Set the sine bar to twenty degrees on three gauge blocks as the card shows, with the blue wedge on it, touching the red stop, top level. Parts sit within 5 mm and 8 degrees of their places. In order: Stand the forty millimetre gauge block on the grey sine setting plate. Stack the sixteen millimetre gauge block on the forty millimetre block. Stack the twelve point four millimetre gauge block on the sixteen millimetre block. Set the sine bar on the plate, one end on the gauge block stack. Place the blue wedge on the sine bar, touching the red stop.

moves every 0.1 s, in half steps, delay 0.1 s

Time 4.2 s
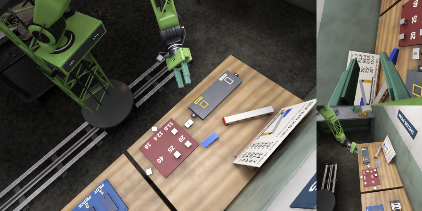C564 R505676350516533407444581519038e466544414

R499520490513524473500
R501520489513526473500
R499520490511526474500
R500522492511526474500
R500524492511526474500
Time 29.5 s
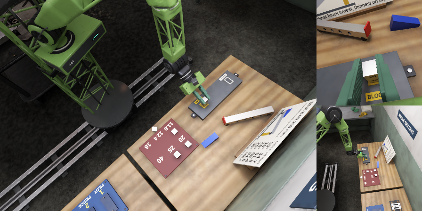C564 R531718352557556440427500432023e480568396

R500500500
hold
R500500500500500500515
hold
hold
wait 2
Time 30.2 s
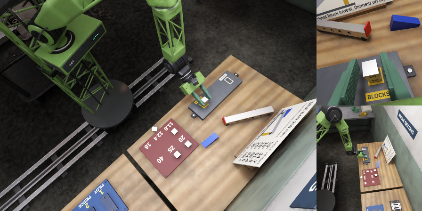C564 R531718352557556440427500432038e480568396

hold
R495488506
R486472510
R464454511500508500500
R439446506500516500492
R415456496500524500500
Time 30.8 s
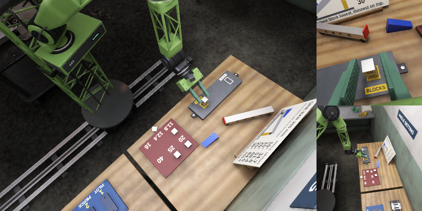C564 R524709354553556437423500436038e475559399

R403472483500532500500
R398490474500536500500
R399498470500538500500
R400508466500538500500
R399516464499538502500
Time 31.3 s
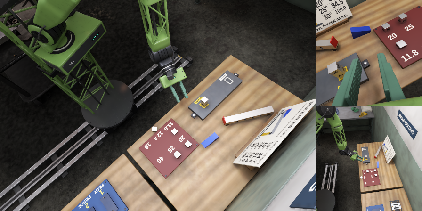C564 R498706348532556424407501462030e471555398

R400524461499538502500
R402530459500538500500
R405538456500538500500
R410546452500536500500
R428552455501528502500
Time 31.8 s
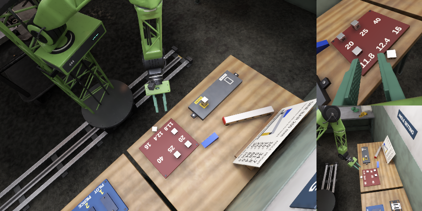C564 R472714336505556417400501494030e474563387

R446552460501520502500
R471542473500512500500
R488528483
R498512492
hold
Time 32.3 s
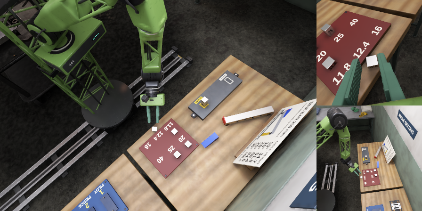C564 R465724329497556417400501504030e476573378

hold
hold
R501510496
R499522490
R499534482
R500536479498502501500
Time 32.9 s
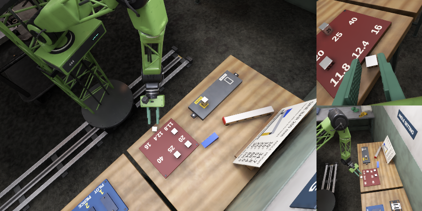C564 R465727328497556417400500504030e477577375

R501532483
R502522491500500500500
R499508496
hold
hold
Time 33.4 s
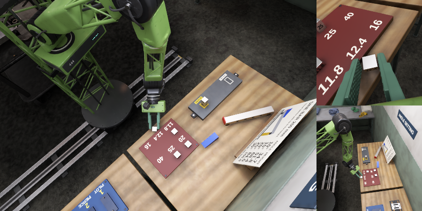C564 R465732325496556417400500505030e479582372

R499502498500500500482
hold
hold
hold
hold
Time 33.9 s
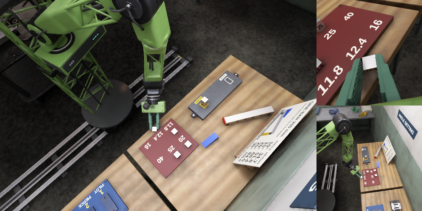C564 R465733325496556417400501505023e478582372

hold
hold
hold
R502488501
R509470503501496502500
R529446512500490500500
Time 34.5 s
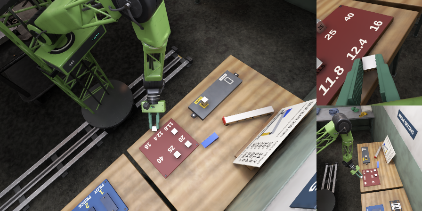C564 R465730325496556417400500504023e477579373

R549430518499482498500
R569428527498476501500
R581432534498472501500
R591440539500468500500
R596446542499466498500
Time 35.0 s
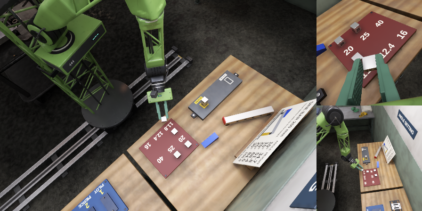C564 R484712333515555418402500482023e472562386

R599454543499464498500
R601462545498464499500
R602466546498462499500
R604472548500462500500
R602486548500462500500
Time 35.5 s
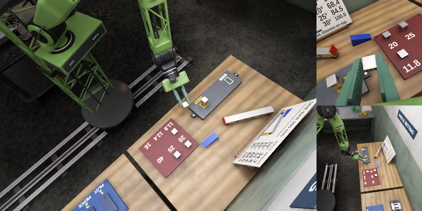C564 R511702345541554427413499451023e470553397

R599498545499464498500
R580518536499470498500
R558532526499478498500
R532534515500486500500
R514526506
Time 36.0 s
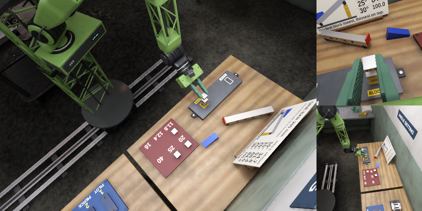C564 R529707354557554438427499432023e474558399

R502512501
hold
R498502501
hold
hold
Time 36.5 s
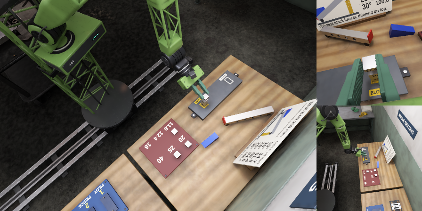C564 R530708354557554438427500432023e475560399

hold
R500508500
R500516500
R500520500
R500516500
R500512500
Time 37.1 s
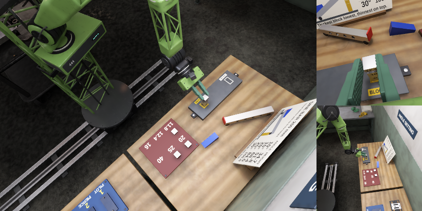C564 R529711354557554438427500432023e478563398

R500510500
R498506501
hold
R499504498
hold
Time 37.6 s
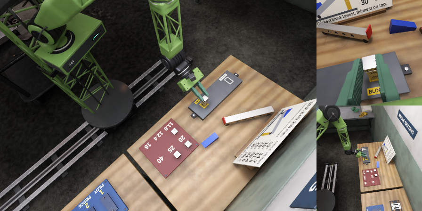C564 R529713355558554438427500432023e478564398

hold
R500500500500500500500
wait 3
R500500500500500500515
hold
hold
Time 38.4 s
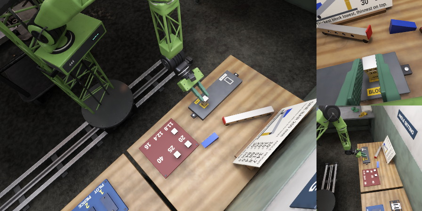C564 R529713354558554438427500432034e478564398

hold
hold
hold
R499490502499500504500
R497482505498498509500
R504476501497496518500
